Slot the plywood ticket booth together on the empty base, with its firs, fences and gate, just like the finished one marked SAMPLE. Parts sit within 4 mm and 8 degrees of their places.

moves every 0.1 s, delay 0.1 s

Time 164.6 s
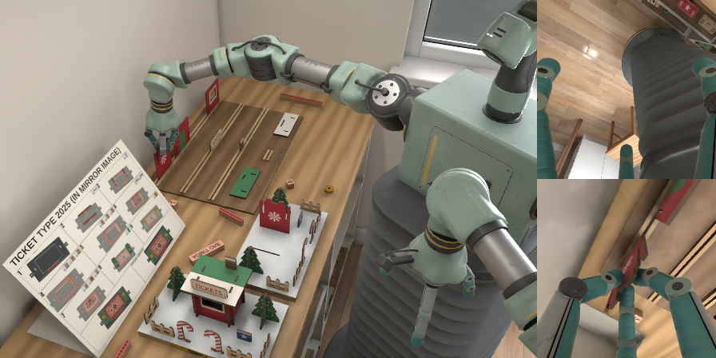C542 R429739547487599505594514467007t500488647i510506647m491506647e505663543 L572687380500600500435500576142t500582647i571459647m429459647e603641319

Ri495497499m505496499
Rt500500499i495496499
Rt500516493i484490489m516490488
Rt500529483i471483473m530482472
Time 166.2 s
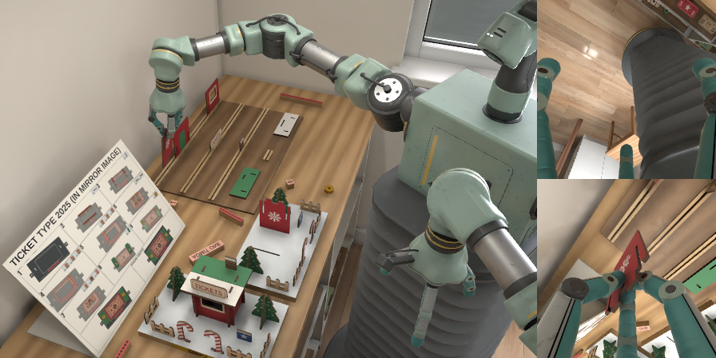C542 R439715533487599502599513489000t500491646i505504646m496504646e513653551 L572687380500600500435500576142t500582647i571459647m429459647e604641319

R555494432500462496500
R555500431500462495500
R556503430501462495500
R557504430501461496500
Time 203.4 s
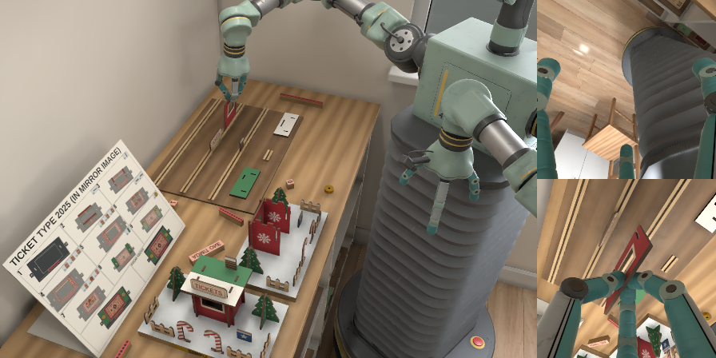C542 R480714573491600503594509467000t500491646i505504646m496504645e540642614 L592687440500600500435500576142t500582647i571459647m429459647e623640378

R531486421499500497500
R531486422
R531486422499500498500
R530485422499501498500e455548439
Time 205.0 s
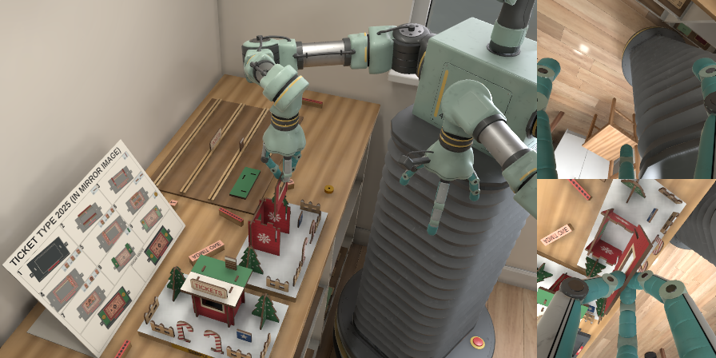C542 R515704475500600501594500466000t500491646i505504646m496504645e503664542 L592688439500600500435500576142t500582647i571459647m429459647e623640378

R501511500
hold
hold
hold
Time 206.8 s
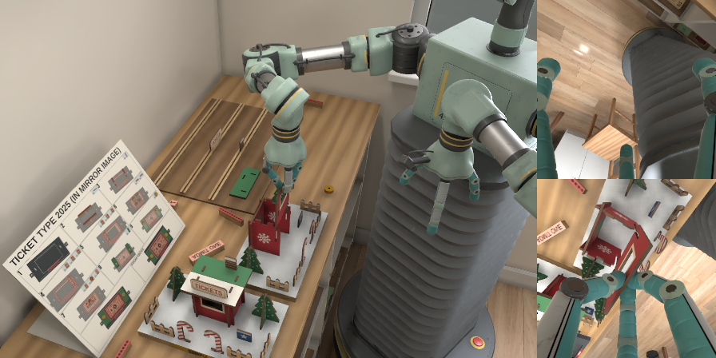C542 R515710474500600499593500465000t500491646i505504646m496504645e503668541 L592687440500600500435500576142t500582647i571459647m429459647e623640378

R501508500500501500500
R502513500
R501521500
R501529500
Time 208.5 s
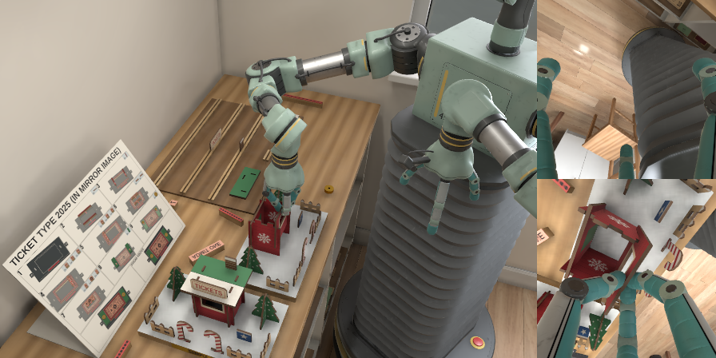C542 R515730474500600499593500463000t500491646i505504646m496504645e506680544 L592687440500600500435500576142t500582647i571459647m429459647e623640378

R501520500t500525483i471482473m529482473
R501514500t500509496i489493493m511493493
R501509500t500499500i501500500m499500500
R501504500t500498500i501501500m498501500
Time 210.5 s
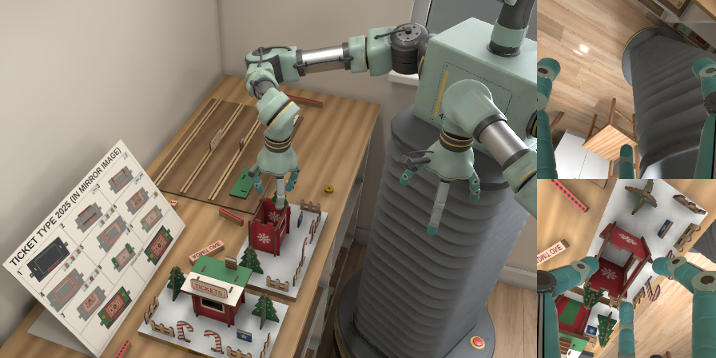C542 R509722484498600499593501464073t500454647i538522647m462522647e505675551 L592687439500600500435500576142t500582647i571459647m429459647e623640378

R458504573502498504500t500473499i524514499m476514499
R458510573502499504500t500478500i522512499m479512499
R459515572502499504500t500488500i514508499
R460520571502499504500t500493499
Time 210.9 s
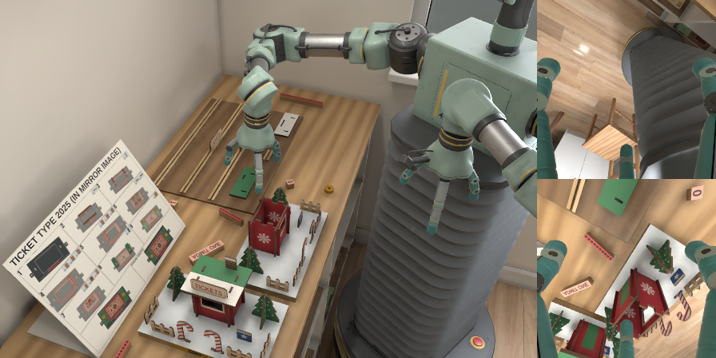C542 R495724508495600501594506465140t500421647i568539647m433539647e510670574 L592687440500600500435500576142t500582647i571459647m429459647e623640378

R461528568502499504500m498501500
R463537564502499504500t500498499
R469546555501499504500
R476554543501499503500
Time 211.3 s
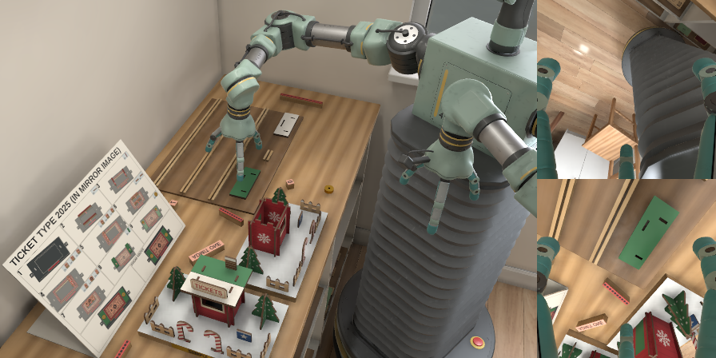C542 R482734530491600503594510467142t500417646i571541647m429541646e517668590 L592687440500600500435500576142t500582647i571459647m429459647e623640378

R485552529
R492544516
R497532507
R500521502
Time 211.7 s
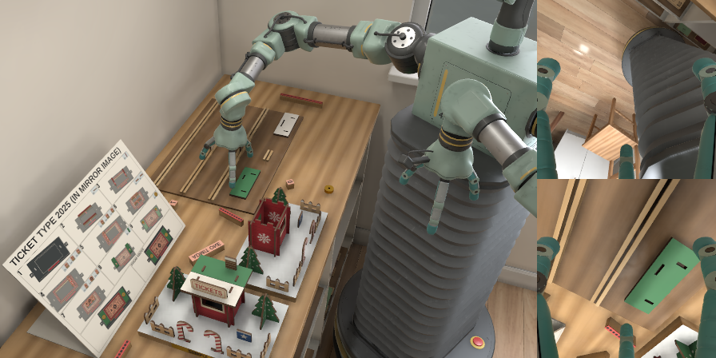C542 R476750540489599504594511468142t500418646i571541647m429541646e521670594 L592687440500600500435500576142t500582647i571459647m429459647e623640378

R502512500
hold
hold
hold
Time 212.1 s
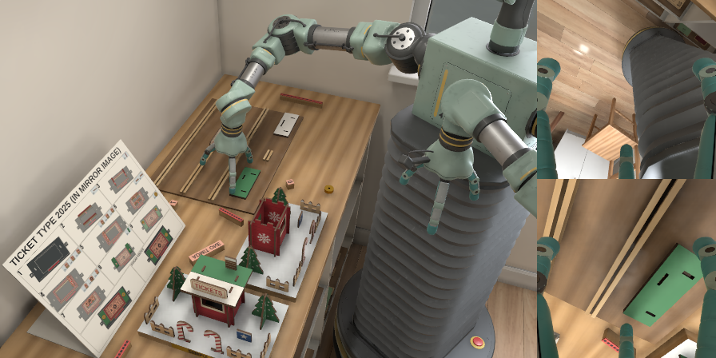C542 R477755540489599504594512468142t500418646i571541647m429541646e520673593 L592687440500600500435500576142t500582647i571459647m429459647e623640378

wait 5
Rt500499500i501501500m499501500
R501498500t500492496i508504496m492504496
Rt500482489i516509490m484509490
Rt500477483i520512484m479512484
Rt500482485i517510486m483510486
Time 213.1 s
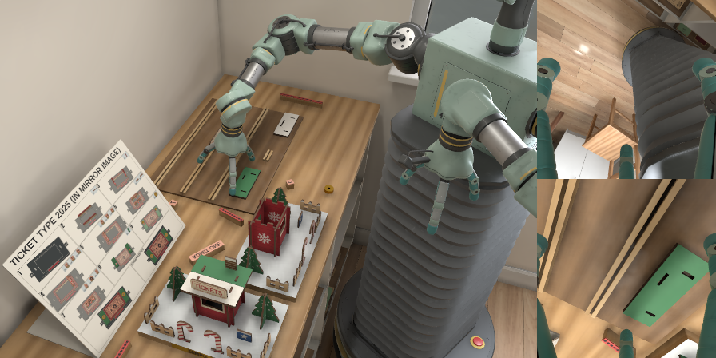C542 R477755540489599504594512468142t500405639i582547641m418547640e520673593 L592687440500600500435500576142t500582647i571459647m429459647e623640378

hold
hold
hold
hold
R501499499t500508507i492495505m508495505
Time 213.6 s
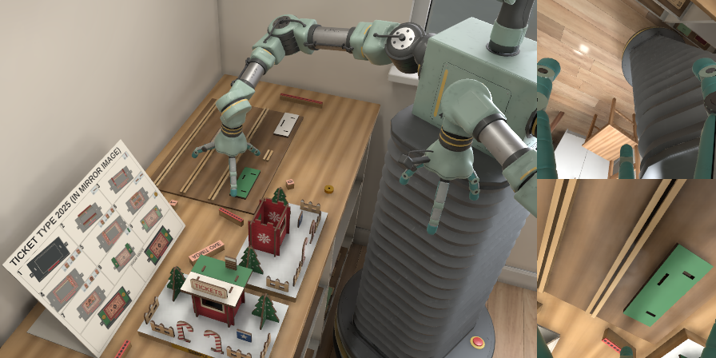C542 R476755540489599504594512467142t500391627i595555629m405555629e520673593 L592687440500600500435500576142t500582647i571459647m429459647e623640378

R500500499t500512510i489493508m511494508
R500502499t500511509m511494508
R499503499t500513509i491495507m510494508
R500505499t500505504m506497505
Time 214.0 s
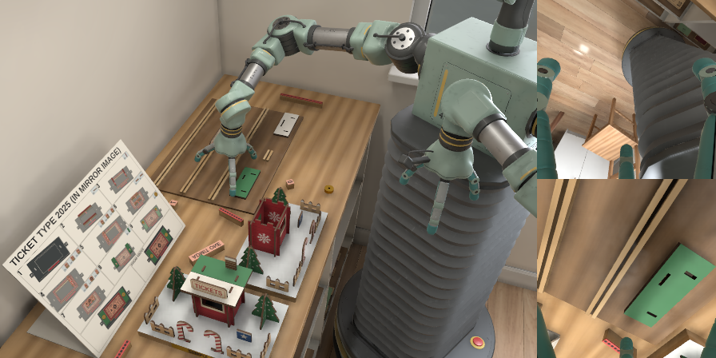C542 R476756540489599504594512468142t500403637i585549637m416549637e520673593 L592687440500600500435500576142t500582647i571459647m429459647e623640378

R500505499t500504503i494497504m505497504
R501506500t500500501i498499501m502499501
R501506500t500508504i487493506m513493506
R502506500t500503501i498499501m502499501
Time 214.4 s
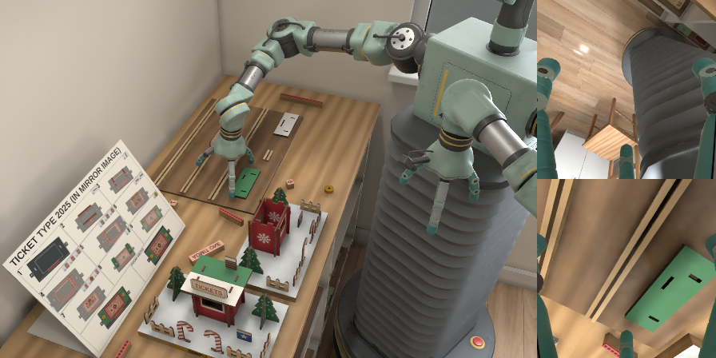C542 R476758540489599504594512467142t500408641i579545641m422545642e520674592 L592687440500600500435500576142t500582647i571459647m429459647e623640378

R502505500t500509503i489494505m512493505
R501503500t500499500i503502499m497502499
R501502500t500497499i504502498m495502498
Ri506503497m493504497
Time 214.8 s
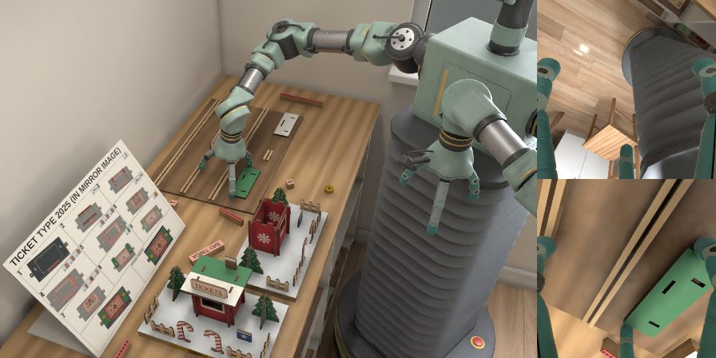C542 R476760540489599504594512468142t500414644i573542644m428542645e520675592 L592687440500600500435500576142t500582647i571459647m429459647e623640378

Rm497502498
Ri501501500
Rt500510504i494497504m507496504
Rt500508504i491495504m509495504
Rt500507503i491495503m509495503
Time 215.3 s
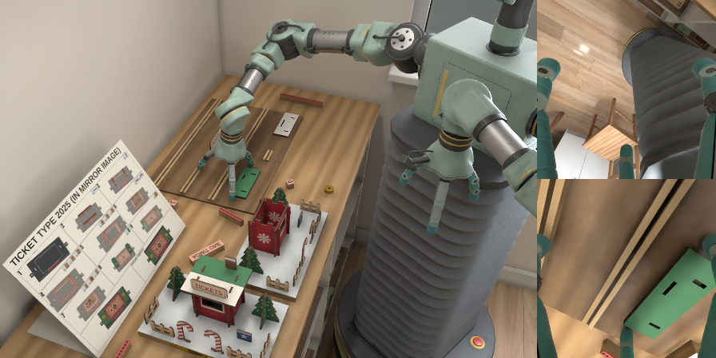C542 R476760540489599504594512467142t500413643i576544643m424544643e520676592 L592687440500600500435500576142t500582647i571459647m429459647e623640378

Rt500505501i498499502m503498502
Rt500499500i493496503m507496503
Rt500509502i476486506m524486506
Rt500524505i456475504m544475504
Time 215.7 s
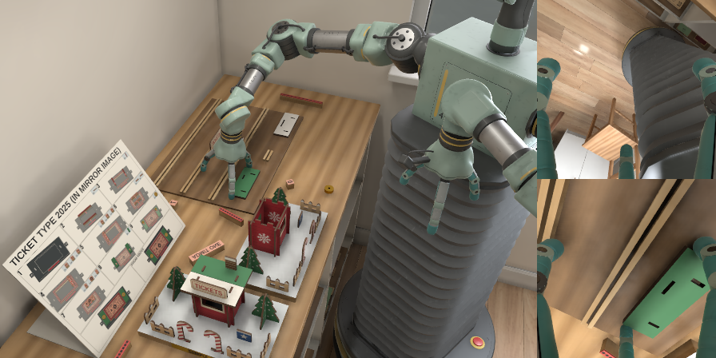C542 R476760540489599504594512468142t500421647i571541646m429540646e520676592 L592687440500600500435500576142t500582647i571459647m429459647e623640378

Rt500531504i447471500m553471500
Rt500518502i453480501m546480501
Rt500480496i499512499m501512499
Ri499517498m501517498
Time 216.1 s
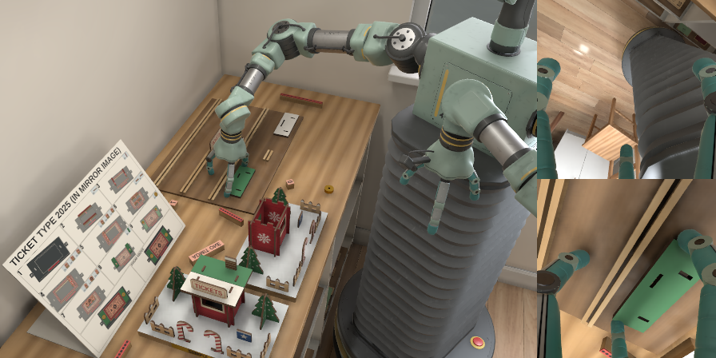C542 R476760540489599504594511467115t500449651i569523648m431523648e520676592 L592687440500600500435500576142t500582647i571459647m429459647e623640378

Ri499518498m501518498
Ri498509499
Ri496506500m504506500
Ri495503500m505503500
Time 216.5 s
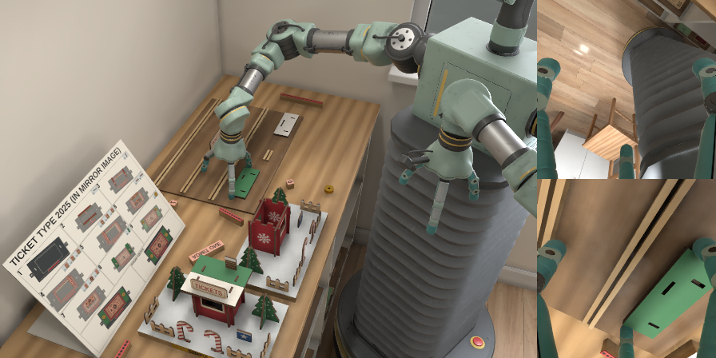C542 R476760540489599504594511467142t500423647i571542645m429542645e520676592 L592687440500600500435500576142t500582647i571459647m429459647e623640378

Ri495501501m506501501
Ri494499502m506499502
R501496500i493497503m507498503
R501488500i492496503m507496503
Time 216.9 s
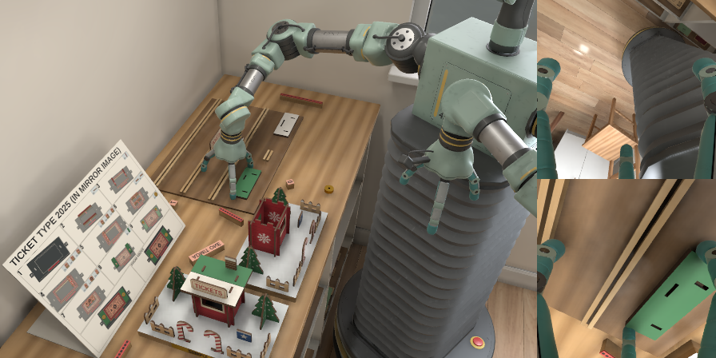C542 R476760540489599504594512468142t500422647i570545644m430545644e520676592 L592687440500600500435500576142t500582647i571459647m429459647e623640378

R501476499i492495503m508495504
R502461495i492495503m509495504
R504449488i491495503m509495503
R507441474m510495503
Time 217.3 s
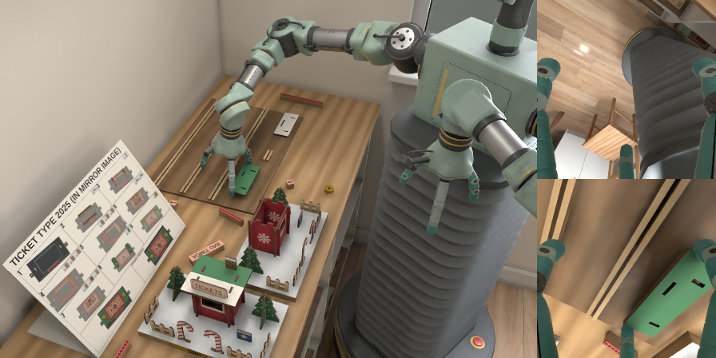C542 R476755540489599504594512467142t500422647i570542645m430542646e520673593 L592687440500600500435500576142t500582647i571459647m429459647e623640378

R510438459i490496503
R514442444i489496504m510497503
R516449435
R517456429i488497504m511498503
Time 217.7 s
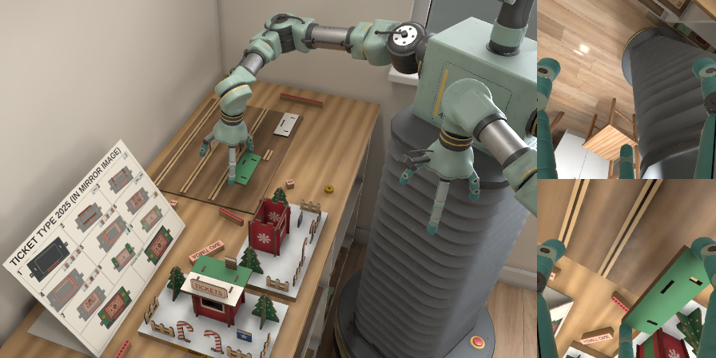C542 R478736529488599504594512467142t500423647i570539645m431538646e517670589 L592687440500600500435500576142t500582647i571459647m429459647e623640378

R517461427500501500500i488498503
R518467425i487498503m512498503
R518474426m513498503
R517486434i486498503
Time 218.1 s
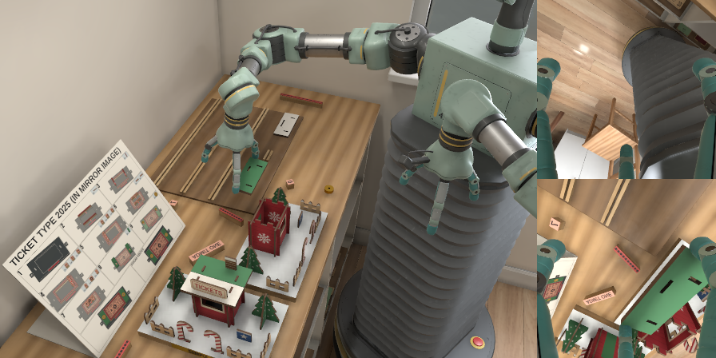C542 R483723505489599504594512467141t500423647i570538646m430538646e508670571 L592687440500600500435500576142t500582647i571459647m429459647e623640378

R514499445m514498503
R510512464
R506520481i485499503m515498503
R503519494
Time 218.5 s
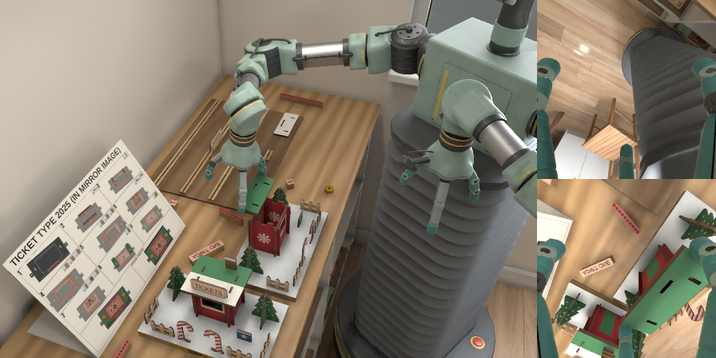C542 R487721485489599504593512467141t500423647i569538646m430538646e504671552 L592687439500600500435500576142t500582647i571459647m429459647e623640378

R502515499500500500500i484499503m516499503
Rm516499504
R501503500i483498504m517499504
Ri483498504
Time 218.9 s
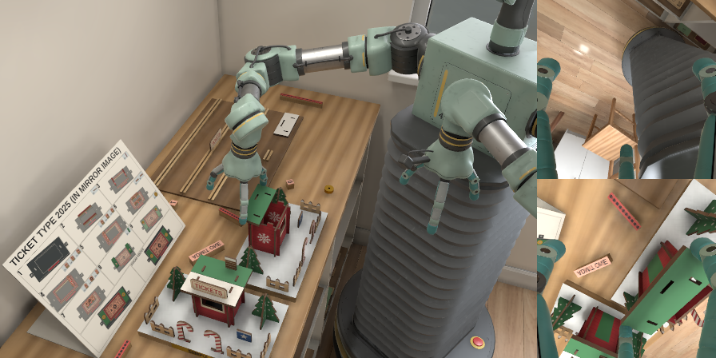C542 R487727484489599504594512467141t500423647i569539646m431539646e505674551 L592687440500600500435500576142t500582647i571459647m429459647e623640378

Ri483498504m518498504
Ri482498504m518497504
Rm519497504
Ri481498504
Rm520496505
hold
Ri480497505m521496505
hold
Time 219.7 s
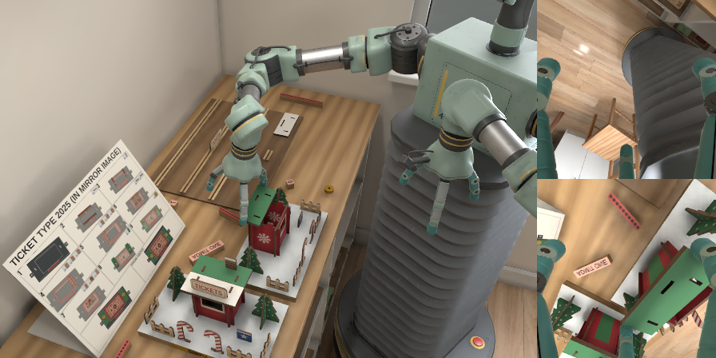C542 R487727484489599504594512467142t500423647i569539646m431540646e505674551 L592687440500600500435500576142t500582647i571459647m429459647e623640378

Ri479497505
Ri478497504m521496504
Rm522496504
Ri477496504
R502500501499500498500
R503501501498500496500i476496504m523495504
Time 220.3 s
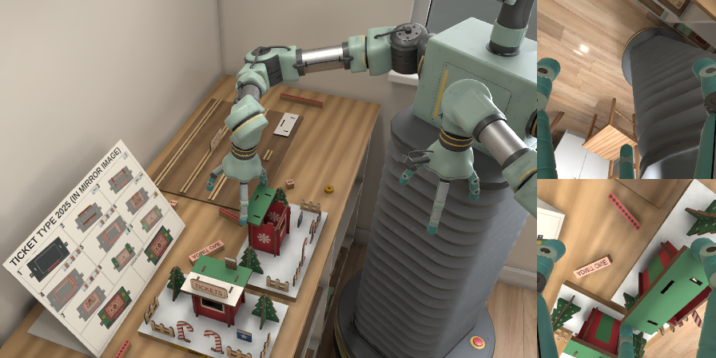C542 R487727484489599504594512467142t500423647i569539646m431539646e505674551 L592687440500600500435500576142t500582647i571459647m429459647e623640378

R502503501497500495500
R502503500
R501504499i475496504m524496504
R502503499m525496505
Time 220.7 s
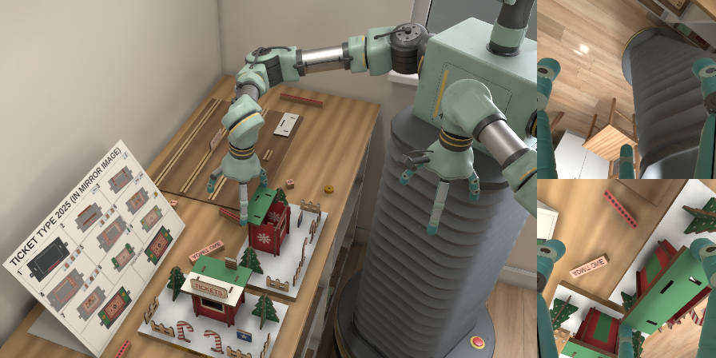C542 R488729484493600502594507466141t500423647i569539646m431538646e505676552 L592687440500600500435500576142t500582647i571459647m429459647e623640378

R502502500
R502500501i474496505
R502499502m526496505
R502499503m527496504
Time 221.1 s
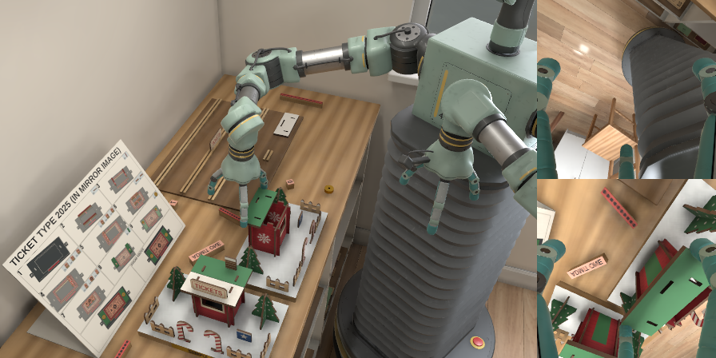C542 R488730484494600501594507466141t500423647i569539646m430539646e505676552 L592687440500600500435500576142t500582647i571459647m429459647e623640378

R502499503
Ri473496504m528496504
hold
R501499499
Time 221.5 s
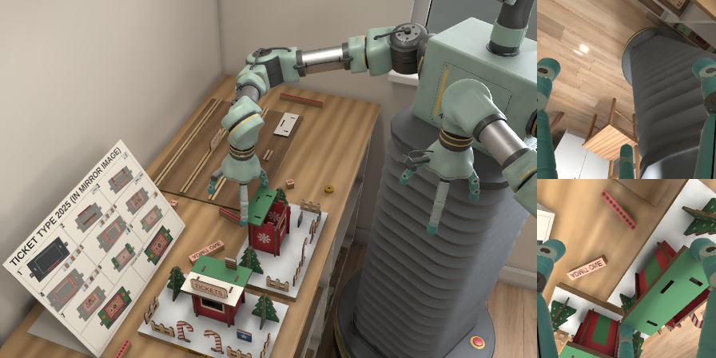C542 R488730485493600501594507466141t500423647i569539646m431538646e505676553 L592687440500600500435500576142t500582647i571459647m429459647e623640378

R501500498i472495504m528497504
Ri471495504
R501500498m529497504
hold
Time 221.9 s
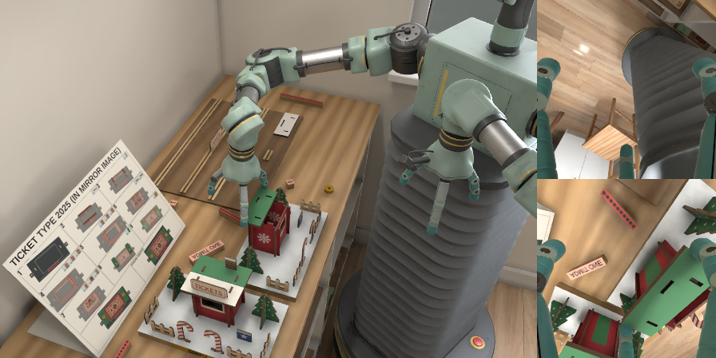C542 R488730484494600501594507466141t500423647i569539646m431539646e505677552 L592687440500600500435500576142t500582647i571459647m429459647e623640378

Ri470495504m530497504
hold
hold
R501499500i469495504m531497504
R501500500
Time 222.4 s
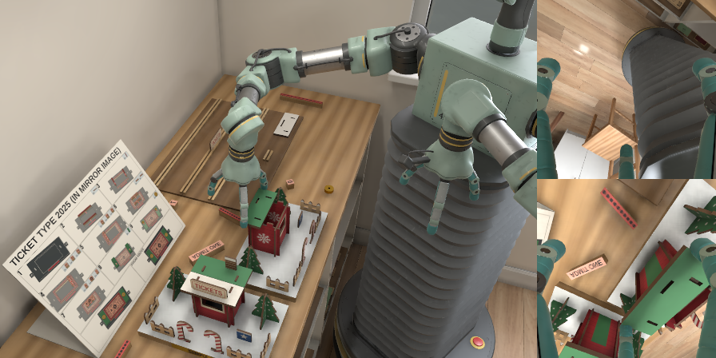C542 R488731484493600501594507466141t500423647i569539646m431539646e505677552 L592687440500600500435500576142t500582647i571459647m429459647e623640378

Ri468495504
R502500500i468494504m532496504
hold
Ri467494505
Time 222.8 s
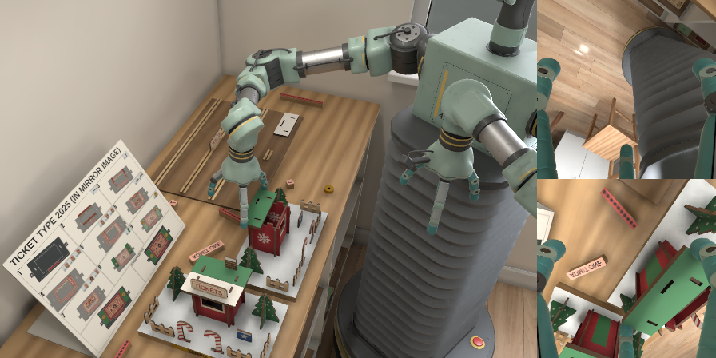C542 R488731484493600501594507466141t500423647i569539646m431539646e506677552 L592687440500600500435500576142t500582647i571459647m429459647e623640378

hold
Rm533496504
R501500501i466494505
R501502501i466494504
R501503501t500491497i474499505m525502505
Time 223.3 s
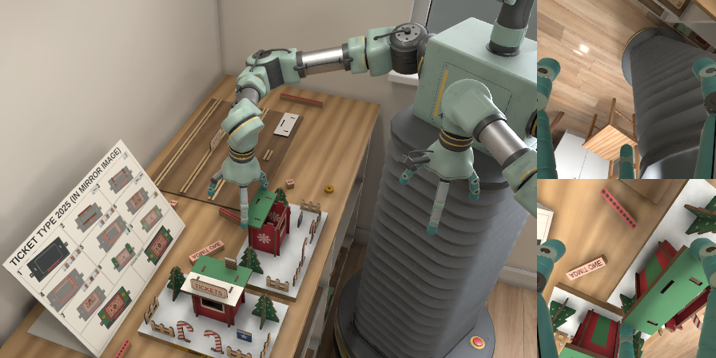C542 R488731484493600501594507466141t500423647i569539646m431539646e506677552 L592687440500600500435500576142t500582647i571459647m429459647e623640378

R501503500t500487495i479502504m520504503
Ri481503504m518504504
Ri483502503m516502503
Ri485501503m515502503
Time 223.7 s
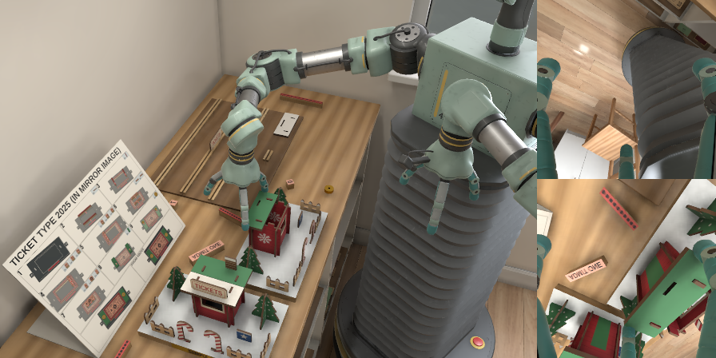C542 R487733484493600501594507466142t500411643i569543646m430544645e506678552 L592687440500600500435500576142t500582647i571459647m429459647e623640378

Ri487501503m514501503
Ri488501503m512501503
Ri490501502m511502502
Ri491501502m509502502
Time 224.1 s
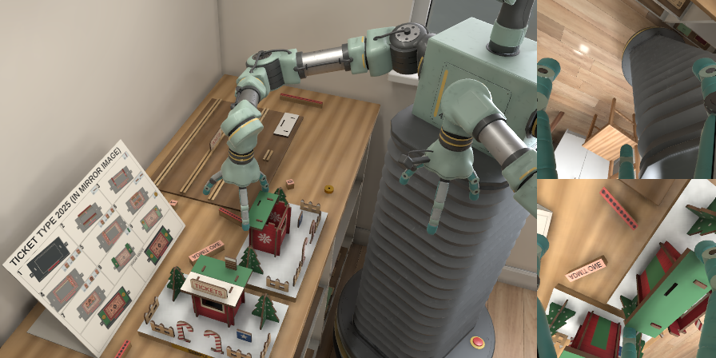C542 R488732484494600501594506466142t500410642i570544645m430545645e506678552 L592687440500600500435500576142t500582647i571459647m429459647e623640378

Ri493501502m507502501
Ri494501502m506502501
Ri496501501m505502501
Ri497501501m504501501
R502499500i498501500m502501500
Ri499501500m501501500
Ri500501500m499500500
Ri501500500m498500500
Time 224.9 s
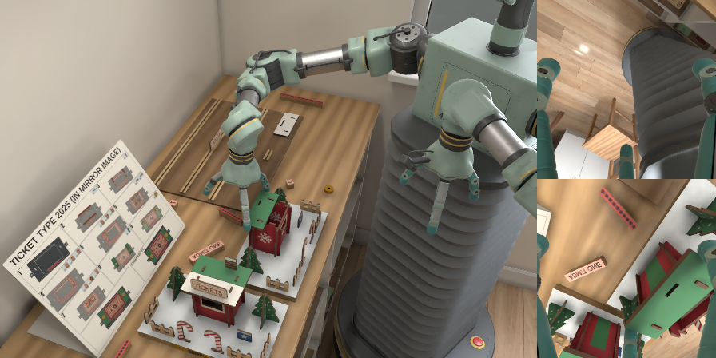C542 R488733484494600501594506466142t500410642i572546644m430548644e506678552 L592687440500600500435500576142t500582647i571459647m429459647e623640378

Ri502500499m498499499
Ri504499498m495497499
Ri505499498m494497498
R501496500
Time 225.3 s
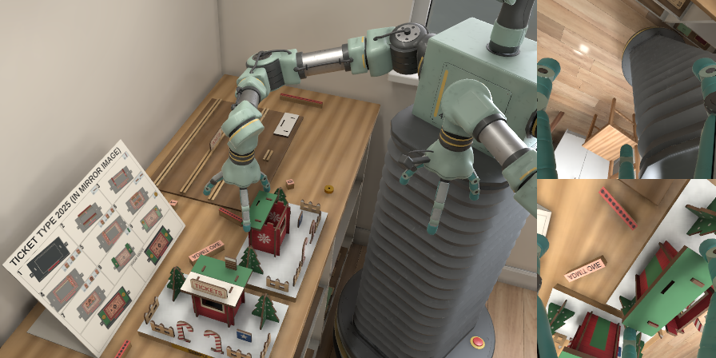C542 R488733484494600501594507466142t500410642i574546643m427547643e506678552 L592687440500600500435500576142t500582647i571459647m429459647e623640378

R501490500
R502483505
R504475515
R506474531t500501501m501500501
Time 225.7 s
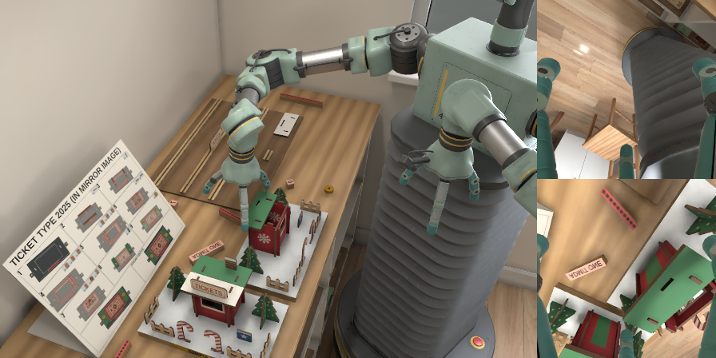C542 R488731484493600501594507466142t500410642i577545642m422545642e505677552 L592687440500600500435500576142t500582647i571459647m429459647e623640378

R509479551
R511487567501500501500
R513496577t500501500
R513501579
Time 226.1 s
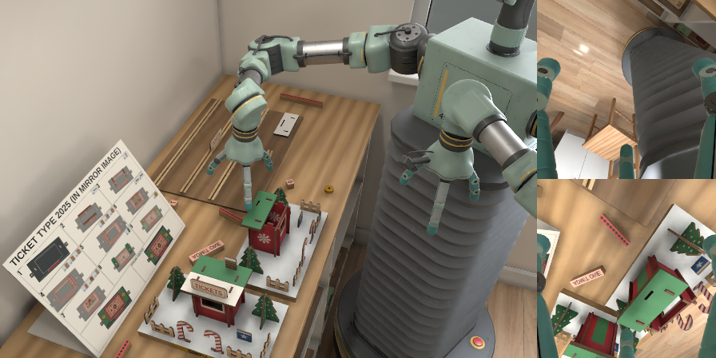C542 R490724498493600501594507466142t500410643i577545642m423545643e507672566 L592687439500600500435500576142t500582647i571459647m429459647e623640378

R514506580
R514508579501500500500
R514510580501500501500
R514510580
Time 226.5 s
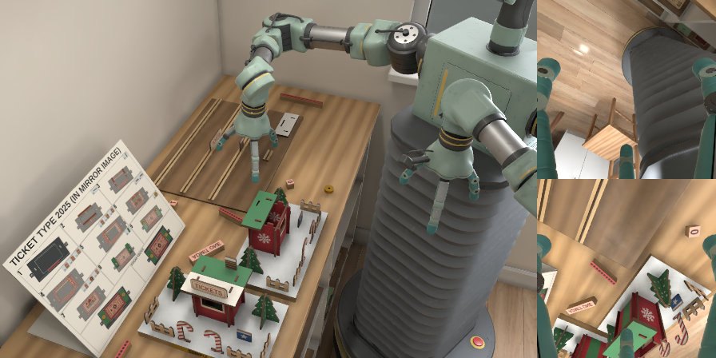C542 R494726524492600502594508467142t500411643i577545642m423545643e517667590 L592687440500600500435500576142t500582647i571459647m429459647e623640378

R513510580
R513510580500500501500
R513510579e550456541
R514510579501500501500e549460534
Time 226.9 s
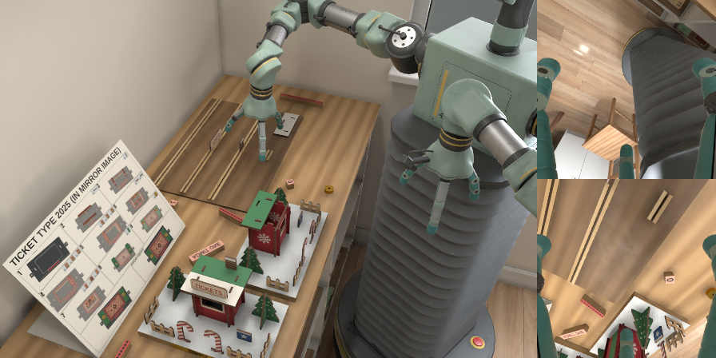C542 R498730550491600503594509467142t500411643i577545642m423545643e533654610 L592687440500600500435500576142t500582647i571459647m429459647e623640378

R514510579e548466528
R514511579501500501500
R513513580
R513516578
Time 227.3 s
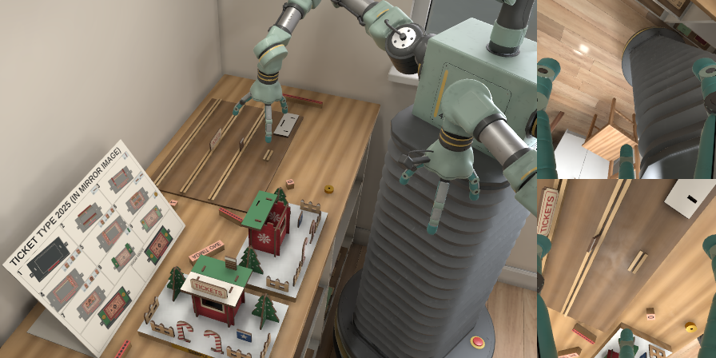C542 R503734576490599503594510467142t500411643i577545642m423545643e550641620 L592687440500600500435500576142t500582647i571459647m429459647e624641378

R513521577501500501500
R512527571
R511533561
R508534546500500501500
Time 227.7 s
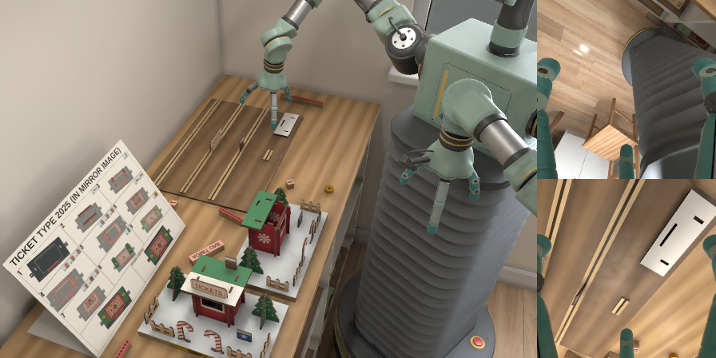C542 R507741601490599504594511467142t500411643i577545642m423545643e560636624 L592687440500600500435500576142t500582647i571459647m429459647e624641378

R505532528e495517502
R503525515
R502518506
R502511502
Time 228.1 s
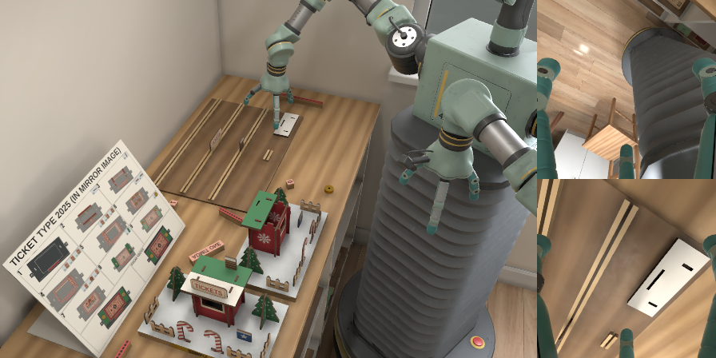C542 R509752613489599503594511467142t500411643i577545642m423545643e560640625 L592687440500600500435500576142t500582647i571459647m429459647e624641378

hold
hold
hold
R501501499
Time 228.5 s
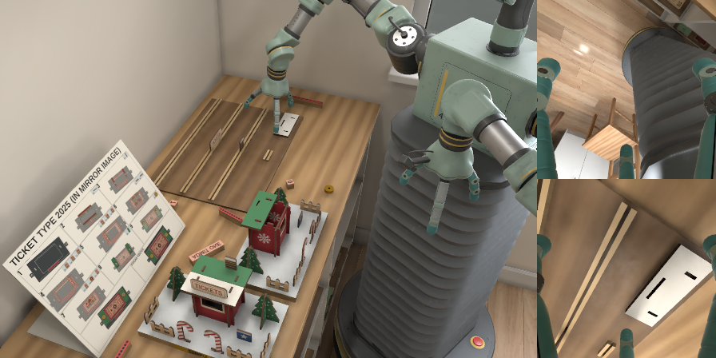C542 R509755614489599504594512467142t500411643i577545642m423545643e558641625 L592687440500600500435500576142t500582647i571459647m429459647e624641378

R502505498
R502510498
R502512498
R501512499
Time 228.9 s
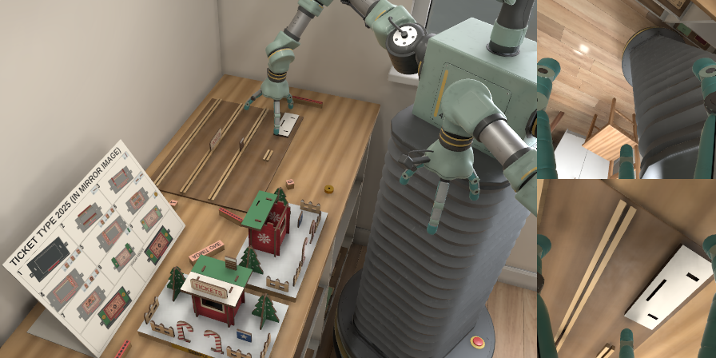C542 R509757613489599504594512467142t500411643i577545642m423545643e557642624 L592687440500600500435500576142t500582647i571459647m429459647e624641378

R501509500
R501506500
hold
hold
